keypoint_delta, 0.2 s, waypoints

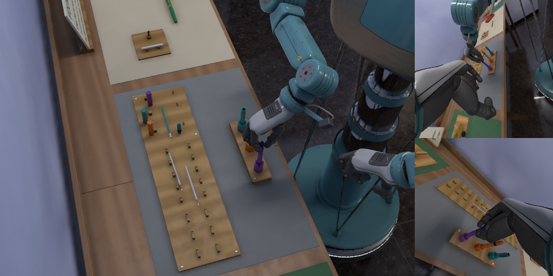R 133 973 660, -1 100 -1, -98 -1 -22, 7, tips 14 34 125, 22 56 126, 4 57 125. L 321 892 507, 0 100 0, 78 0 -62, 29, tips 16 -17 107, 16 -77 108, 6 -44 75. Base. Camera 1097, 0 82 57, 100 0 0

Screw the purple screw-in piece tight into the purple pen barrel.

R500500500502500518498500482t500496499i500506499m500505500 L500500500503500498496500503t500501500i500500500m500500499 B500500500
